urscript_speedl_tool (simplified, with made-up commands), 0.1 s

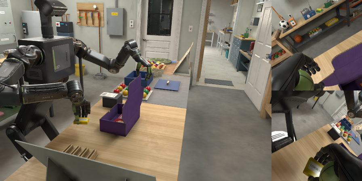R -271 497 927, 0 100 0, -3 0 100, 43, tips 15 16 124, 21 74 125, 3 74 125, -13 74 122, -28 90 109. L 55 361 1220, -7 98 -20, -95 0 32, 29, tips 15 -25 124, 21 -69 126, 4 -69 125, -12 -69 122, -27 -71 109. Base. Camera 617, 1 34 94, 100 -3 0

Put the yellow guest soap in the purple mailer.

right: speedl(in_tool([-0.174, 0.143, -0.014, -0.01, -0.01, 0.35]), a=5)
right: rq_move(181)
right: set_thumb([0.000, 0.000, 0.000])
right: set_index([0.000, 0.000, 0.000])
right: set_middle([0.000, 0.000, 0.000])
right: set_ring([0.000, 0.000, 0.000])
right: set_little([0.000, 0.000, 0.000])
left: speedl(in_tool([0.000, 0.000, 0.000, 0.00, 0.00, 0.00]), a=5)
left: rq_move(178)
left: set_thumb([0.000, 0.000, 0.000])
left: set_index([0.000, 0.000, 0.000])
left: set_middle([0.000, 0.000, 0.000])
left: set_ring([0.000, 0.000, 0.000])
left: set_little([0.000, 0.000, 0.000])
set_base([0.000, 0.000, 0.00])
